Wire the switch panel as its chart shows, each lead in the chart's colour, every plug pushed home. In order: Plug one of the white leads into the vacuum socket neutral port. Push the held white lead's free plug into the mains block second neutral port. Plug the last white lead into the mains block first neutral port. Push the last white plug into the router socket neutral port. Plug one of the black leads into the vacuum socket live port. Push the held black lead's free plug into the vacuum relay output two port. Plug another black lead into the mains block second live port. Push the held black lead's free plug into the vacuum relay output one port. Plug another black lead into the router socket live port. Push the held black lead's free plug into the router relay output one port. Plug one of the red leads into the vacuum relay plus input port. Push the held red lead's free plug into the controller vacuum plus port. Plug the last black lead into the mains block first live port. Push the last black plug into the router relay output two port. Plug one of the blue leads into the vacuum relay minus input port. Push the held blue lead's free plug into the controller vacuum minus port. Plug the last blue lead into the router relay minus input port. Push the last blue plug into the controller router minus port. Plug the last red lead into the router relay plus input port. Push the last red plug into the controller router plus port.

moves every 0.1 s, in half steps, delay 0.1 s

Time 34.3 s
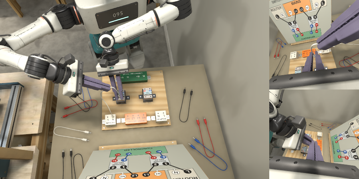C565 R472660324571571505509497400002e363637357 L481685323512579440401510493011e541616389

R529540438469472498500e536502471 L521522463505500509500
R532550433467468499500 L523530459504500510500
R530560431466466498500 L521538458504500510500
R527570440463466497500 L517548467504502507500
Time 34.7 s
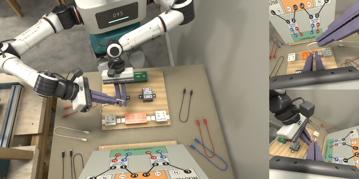C565 R479671310570571506533474409002e374641349 L486691314507582443400503493011e547623387

R522578449462466496500 L512554477502502506500
R516580460463466497500 L506556489
R509578468465468499500 L502556496
R507570478469472498500 L500552500
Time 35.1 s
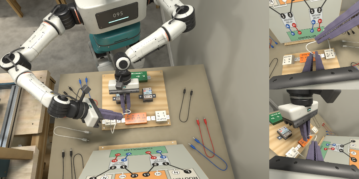C565 R483686300571570506552454428002e379647345 L488701310503583444400500493011e548629386

R506560482475476498500 L500544500
R504544486482482500500 L500534500
R502532493490490501500 L500524500
R500522497494496500500 L500520500
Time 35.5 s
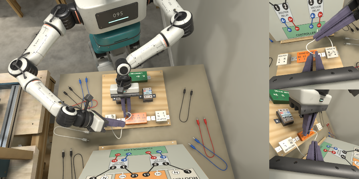C565 R485699296571571505562441449002e382654344 L488711309503583444400500493011e548634385

R500518500 L498516501
R500510500 L498510501
hold
L500500500
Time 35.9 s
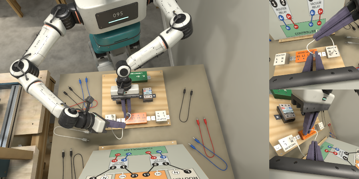C565 R485703296571570505563440451002e382655344 L488715310503583444400500493011e547636384

hold
hold
L502502499503498500500
L502506499
L500510500503500500500
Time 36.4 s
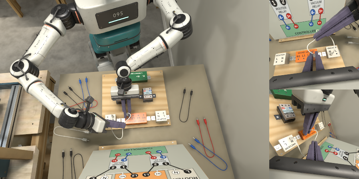C565 R485703296571571505563440451002e382655344 L488715309504584445400500493011e547636384

L500512500
L500512500
L500512500
L500514500
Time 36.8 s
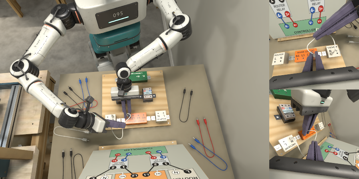C565 R485703296571571505563440451002e382655344 L488717310504584446400500493011e547638384

L500516500
L500518500
L500520500
L500522500
